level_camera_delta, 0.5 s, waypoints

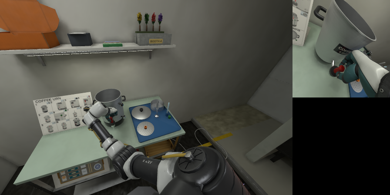R -264 573 518, 0 100 0, 13 0 99, 9, tips 15 30 124, 15 63 126, 7 45 63, -10 42 56, -22 42 51. Base. Head -46 35. Camera 747, 1 58 82, 100 -1 0

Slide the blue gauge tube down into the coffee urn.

R500500500500500500510t500492500i499508500m500498510r500499508l501498506 B500500500 E501500
